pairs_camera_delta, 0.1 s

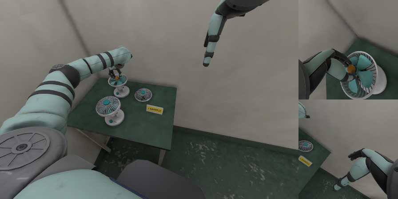R 144 -118 254, 3 64 77, 37 -72 58, 81, tips 13 -10 103, 18 89 104, 3 90 105. L -222 -156 713, 4 64 77, 96 20 -21, 29, tips 13 -19 104, 18 -60 106, 3 -60 105. Base. Camera 593, -4 -64 -77

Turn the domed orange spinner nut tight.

R: position x=+1 y=+0 z=+0 | L: position x=+0 y=+0 z=+0 rotation rx=-0.1 ry=+0.0 rz=+0.1 grip=-8 thumb thumb_x=-1 thumb_y=-4 thumb_z=+0 index index_x=+0 index_y=+6 index_z=+0 middle middle_x=+0 middle_y=+5 middle_z=+0 | base forward=+0 left=+0 turn_left=+0.0
